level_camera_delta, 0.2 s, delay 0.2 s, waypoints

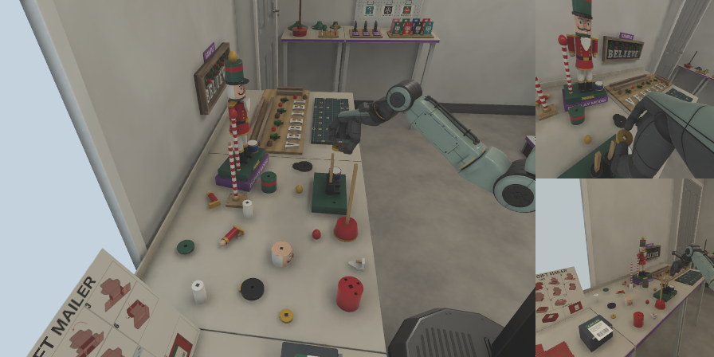R 201 570 895, -35 93 -13, -35 0 94, 15, tips 23 32 129, 24 78 131, 8 54 75, -13 52 67. Base. Camera 739, -2 61 80, 100 3 0

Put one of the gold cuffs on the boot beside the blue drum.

R501501505500499500485t500506497i501493497m500500500r500499500 B501500500
